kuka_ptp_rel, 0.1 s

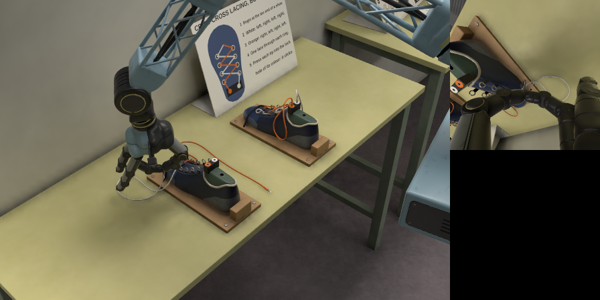R joints -4 62 13 85 -35 44 1, 786 102 110, -4 -22 -98, 79 59 -16, 0, tips 0 -12 158, 30 111 168, 0 8 160, -30 112 167. Torso joints 694. Base. Camera 60 969 1087, 41 -66 -63, -86 -52 -2

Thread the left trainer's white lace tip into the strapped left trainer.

PTP_REL {A1 0.99, A2 0.46, A3 -0.74, A4 -1.37, A5 1.38, A6 1.36, A7 1.17}
SET_thumb({thumb_x 0.0, thumb_y 1.0, thumb_z 0.0})
SET_middle({middle_x 0.0, middle_y -1.0, middle_z 0.0})
SET_ring({ring_x 0.0, ring_y -5.6, ring_z 3.2})
